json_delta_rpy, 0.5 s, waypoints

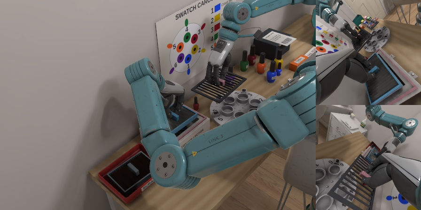R 456 -1 135, 0 0 -100, -1 100 0, 10, tips 16 34 124, 22 58 126, 5 60 125. L 485 193 108, 5 4 -100, 0 100 4, 7, tips 16 -33 124, 21 -55 125, 4 -55 126. Camera -111 748 808, 59 -50 -63, -70 -71 -9

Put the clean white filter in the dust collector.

{"right": {"position": {"x": -0.1, "y": 0.1, "z": 0.3}, "grip": 0.00, "thumb": {"thumb_x": 1.5, "thumb_y": 8.8, "thumb_z": -2.7}, "index": {"index_x": -1.4, "index_y": -5.9, "index_z": -1.9}, "middle": {"middle_x": 0.0, "middle_y": -2.2, "middle_z": -0.9}}, "left": {"position": {"x": -1.0, "y": -2.1, "z": -10.8}, "rotation": {"roll": -0.3, "pitch": -0.4, "yaw": 0.0}, "grip": 0.00, "thumb": {"thumb_x": 0.9, "thumb_y": -11.1, "thumb_z": -3.2}, "index": {"index_x": -0.8, "index_y": 7.5, "index_z": -2.1}, "middle": {"middle_x": 0.2, "middle_y": 4.2, "middle_z": -1.8}}}
